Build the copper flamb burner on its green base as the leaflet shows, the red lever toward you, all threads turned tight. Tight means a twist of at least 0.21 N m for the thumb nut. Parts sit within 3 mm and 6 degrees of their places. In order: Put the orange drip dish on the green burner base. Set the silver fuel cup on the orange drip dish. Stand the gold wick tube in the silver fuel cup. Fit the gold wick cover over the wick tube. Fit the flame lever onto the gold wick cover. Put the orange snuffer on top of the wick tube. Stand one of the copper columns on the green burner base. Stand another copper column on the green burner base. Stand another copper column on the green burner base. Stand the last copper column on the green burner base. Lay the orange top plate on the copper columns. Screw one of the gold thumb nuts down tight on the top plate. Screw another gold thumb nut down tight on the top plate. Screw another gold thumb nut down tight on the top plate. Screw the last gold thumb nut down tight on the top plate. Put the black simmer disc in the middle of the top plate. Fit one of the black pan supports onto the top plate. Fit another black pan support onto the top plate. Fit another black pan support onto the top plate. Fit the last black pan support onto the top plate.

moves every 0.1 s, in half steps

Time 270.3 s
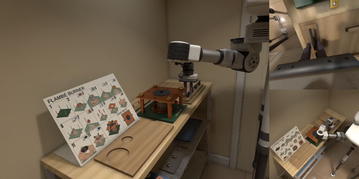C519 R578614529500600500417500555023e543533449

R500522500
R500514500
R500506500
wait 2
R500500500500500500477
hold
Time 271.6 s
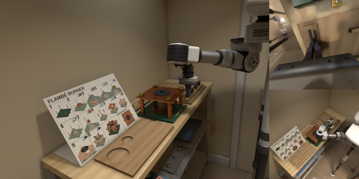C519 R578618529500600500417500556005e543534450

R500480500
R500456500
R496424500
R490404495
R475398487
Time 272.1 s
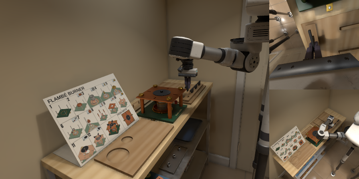C519 R576601528500600500417500556005e546527446

R458404479
R437416471e527488440
R421432465e525498438
R410452458
R404468456
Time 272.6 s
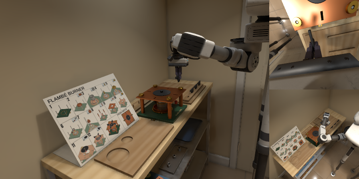C519 R561584521500600500417500556005e552524431

R402488455
R408504460
R433520471
R460526482
R483520492
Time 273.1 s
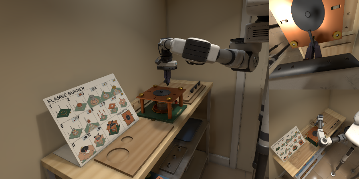C519 R541586512500600499417501556005e555529423

hold
hold
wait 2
R502504500
R502510500500502500500
R502520500
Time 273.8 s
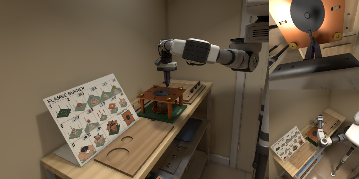C519 R541588511500600499417500556005e555530423

R500526500
R500526500
R500522500
R500516500
R500508500
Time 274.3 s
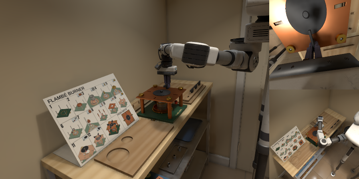C519 R541594511500600499417500556005e554532423

R500504500
hold
hold
R500502500500500500513
hold
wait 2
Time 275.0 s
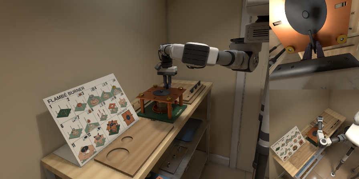C519 R541594511500600499417500556018e554533423

hold
hold
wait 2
R500480500
R500460500500500500506
R504444502
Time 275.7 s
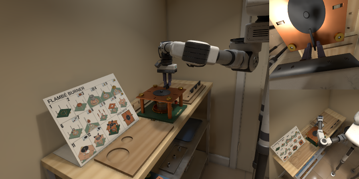C519 R541589512500600500417500556018e554531423

R513444507
R535458526
R560480543
R577500554
R582514559
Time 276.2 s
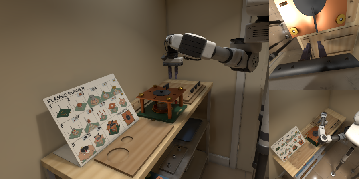C519 R554583521500600499417500556024e553525430

R584526561
R584532559
R582536557
R580538557
R578544557
